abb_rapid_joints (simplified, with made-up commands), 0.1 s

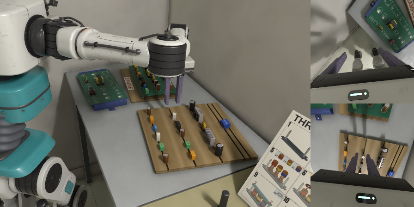R joints 78 107 -86 115 -89 82 -21, 276 -522 92, 0 1 -100, 47 -88 -1, 32. L joints 148 -2 -135 112 -30 47 -118, 346 22 177, 0 0 -100, 0 -100 0, 128. Torso joints 352. Base. Camera -607 -643 643, 82 17 -54, 23 -97 3
T_ROB_R: MoveAbsJ [77.9,107.3,-85.7,114.7,-89.3,81.7,-20.7], v10, fine, tool0;
T_ROB_R: g_MoveTo 31.7;
T_ROB_L: MoveAbsJ [147.6,-1.7,-135.5,112.3,-29.8,46.6,-118.4], v10, fine, tool0;
T_ROB_L: g_MoveTo 128.0;
Set_torso [351.6];
Set_base [0.0,0.0,0.0];

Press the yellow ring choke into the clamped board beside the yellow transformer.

T_ROB_R: MoveAbsJ [76.3,110.7,-85.9,105.9,-87.8,80.4,-32.0], v400, fine, tool0;
T_ROB_L: MoveAbsJ [147.6,-1.8,-135.5,112.3,-29.8,46.5,-118.4], v20, fine, tool0;
